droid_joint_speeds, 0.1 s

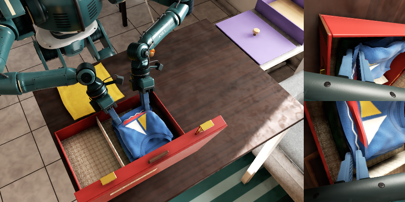R joints 88 34 -92 103 -117 69 -15, 541 -73 54, 48 18 -86, 88 -5 48, 8. L joints 91 28 -94 99 66 -67 -19, 547 46 55, 47 -18 -87, 88 -5 48, 10. Torso joints 259. Base. Camera 1069 -270 924, -49 33 -81, 55 83 0

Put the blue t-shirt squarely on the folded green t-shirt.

[0.01, 0.00, 0.11, -0.23, 0.50, 0.06, -0.30, 0.85, 0.03, -0.10, 0.12, -0.33, 0.57, -0.18, -0.36, 0.85, 0.000, 0.000, 0.000, 0.00]
